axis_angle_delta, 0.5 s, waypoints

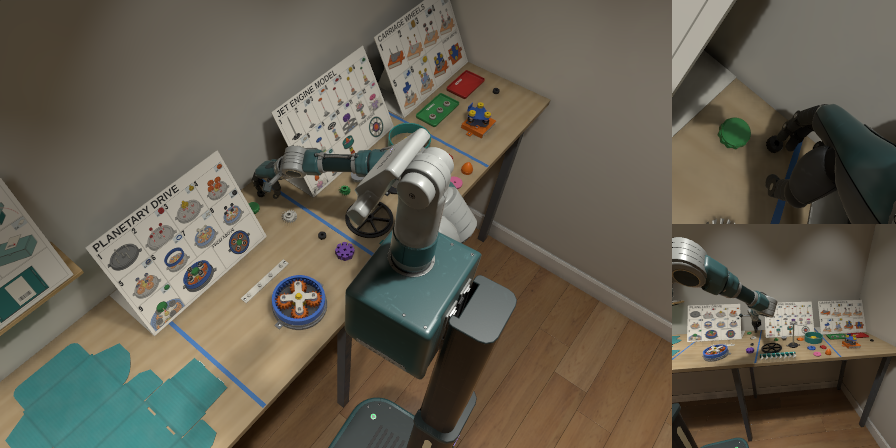R 666 -311 37, 4 -3 -100, 100 -5 4, 41, tips 15 22 124, 23 81 125, 6 75 125, -10 40 65, -21 39 59. Base. Camera -150 525 1351, 34 -51 -79, -83 -56 0

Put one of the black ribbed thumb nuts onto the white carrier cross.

position: 2.1 0.2 0.5; rotation: 0.30 0.56 0.77 4.8; gripper: 3.7; thumb: 0.0 -0.1 0.1; index: 0.0 -0.8 0.1; middle: 0.0 -0.2 0.1; ring: 0.0 0.0 0.1; little: 0.0 0.0 0.1
base: 0.0 0.0 0.0
